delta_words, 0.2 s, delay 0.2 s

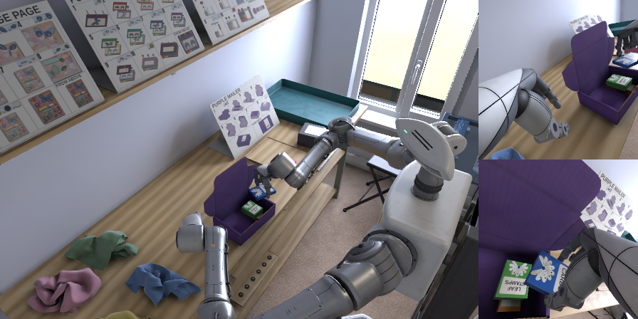R 83 1052 1129, 0 100 1, -45 -1 90, 41, tips 12 10 134, 16 86 135, 7 49 67, -11 47 60. L -128 998 851, 24 93 29, 41 18 -90, 17, tips 15 -28 134, 17 -74 135, 7 -47 80, -11 -43 71. Base. Camera 1172, -1 62 78, 100 1 0

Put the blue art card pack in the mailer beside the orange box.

R left 73 down 12 near 76 ccw 14 close 15t500518499i501483498m500500500r500499500 L right 0 close 1t500500500i500501500m500500500r500500500 B500500500
